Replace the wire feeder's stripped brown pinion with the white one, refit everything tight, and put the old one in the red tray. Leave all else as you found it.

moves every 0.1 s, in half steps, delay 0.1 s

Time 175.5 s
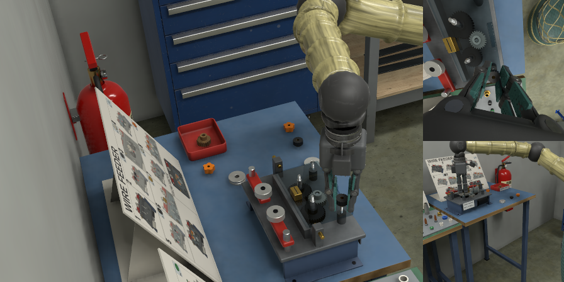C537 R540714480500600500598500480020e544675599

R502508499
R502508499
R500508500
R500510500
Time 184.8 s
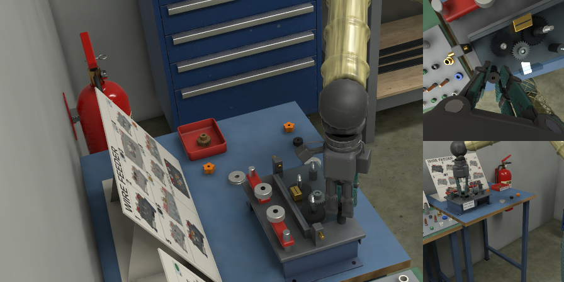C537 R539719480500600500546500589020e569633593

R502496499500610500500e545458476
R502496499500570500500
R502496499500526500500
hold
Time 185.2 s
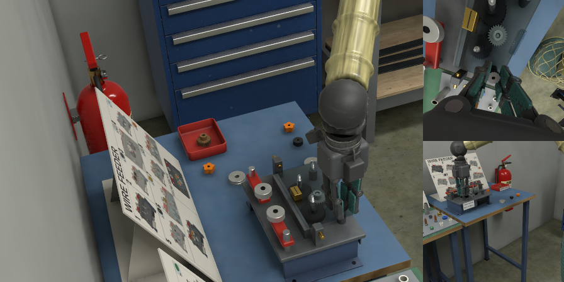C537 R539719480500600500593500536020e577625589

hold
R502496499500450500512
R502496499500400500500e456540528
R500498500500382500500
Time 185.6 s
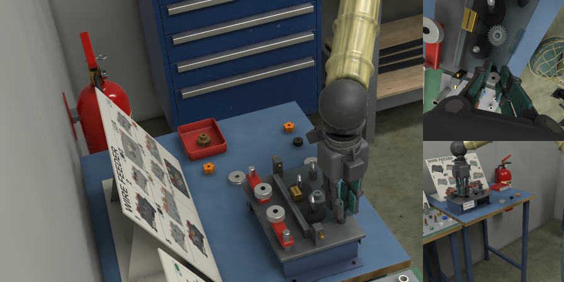C537 R539718480500600500589500546025e576626589

R499502502500384500500e452550527
R502500499500386500500
R500500500500386500500e460548519
R500500500500388500500e463548516
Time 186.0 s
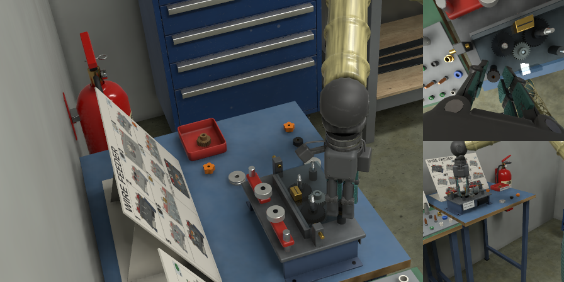C537 R540718480500600500522500598032e566636595

R500502500500390500500e466546512
R502500499500392500500
R502500499500392500500e473540508
R500500500500392500500e473544506
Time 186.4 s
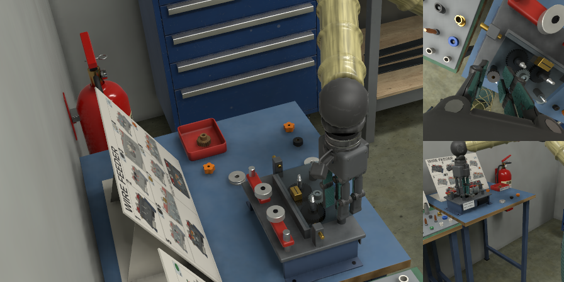C537 R539718480500600500442500582032e559645598

R500502500500392500500
R500500500500390500500e478536505
R503500497501390502500e478538503
R500500500501392502500
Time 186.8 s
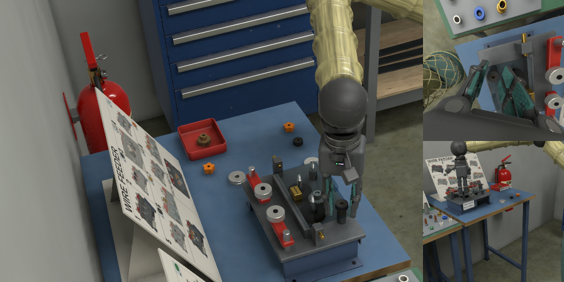C537 R539718480500600500401500514032e554654600

R500502500500394500500e482534503
R502500499500396500500
R502500499500396500500e485532500
R502500499500394500500
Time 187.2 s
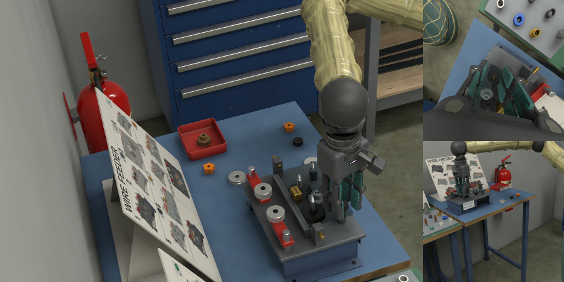C537 R539718480500600500421500439032e550661600

R500500500500396500500e485532500
R500500500500396500500
R500500500500396500500e487530500
R502500499500396500500
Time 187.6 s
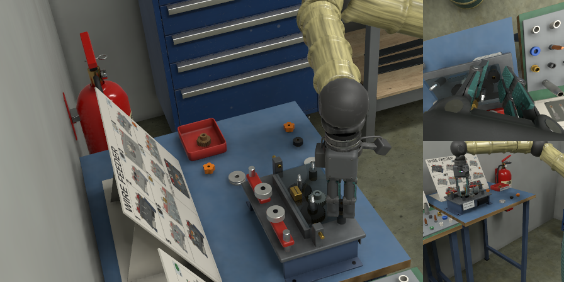C537 R539718480500600500487500401032e547667600

R501500498500396500500e491526497
R502500499500396500500
R500500500500396500500e491526499
R500498500500442500468
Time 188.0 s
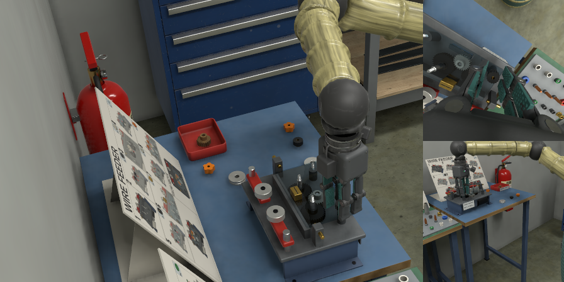C537 R540718480500600500560500420032e545672600

R500502500500526500500
R502500499500584500500e507480502
R502498499500604500500
R502498499500606500500e509476501
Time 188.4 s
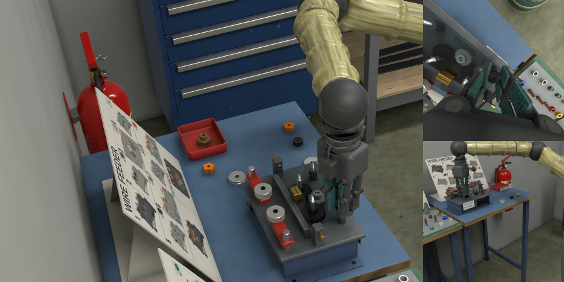C537 R539718480500600500558500418021e545673600

R500498500500606500500
R500498500500604500500e509476503
R500498500500604500500
R500498500500604500500e512472498
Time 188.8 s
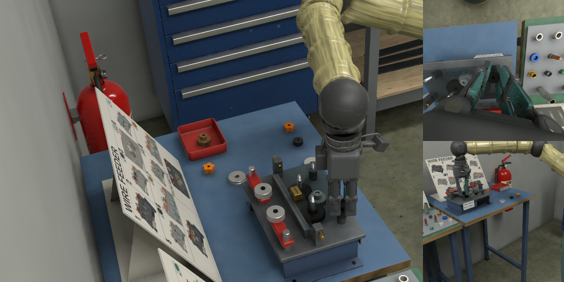C537 R540718480500600500483500402020e547667600

R500498500502604499500
R500498500502604499500e514472498
R500498500500604500500
R500498500500606500500e516468497
